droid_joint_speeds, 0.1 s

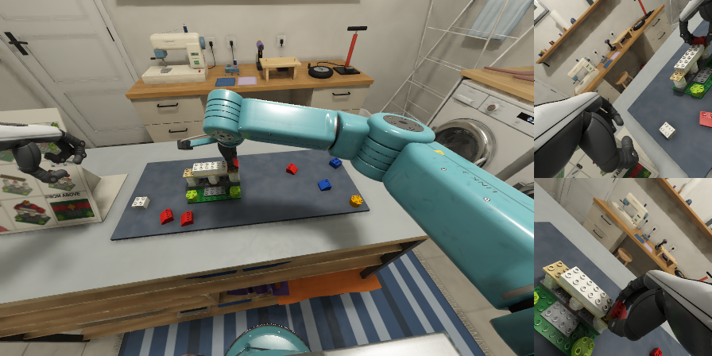R joints 93 5 -82 85 47 -88 77, 565 47 968, 1 0 -100, 100 2 1, 26, tips 15 26 124, 23 67 125, 6 66 125. L joints 123 82 -101 114 84 -66 24, 493 380 1041, 0 0 -100, -99 17 0, 13, tips 17 -27 106, 18 -66 108, 7 -43 74. Torso joints 263. Base. Head -7 47. Camera 165 -10 1317, 68 -8 -73, -12 -99 0

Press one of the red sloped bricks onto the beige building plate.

[-0.05, 0.02, -0.01, -0.01, 0.01, 0.11, -0.12, 0.88, 0.000, 0.000, 0.000, 0.000, 0.000, 0.000, 0.000, 0.000, 0.000, 0.00, 0.00, 0.00, 0.00, 0.00, 0.00, 0.00, 0.87, 0.000, 0.000, 0.000, 0.000, 0.000, 0.000, 0.000, 0.000, 0.000, 0.000, 0.000, 0.000, 0.00, 0.00, 0.00]
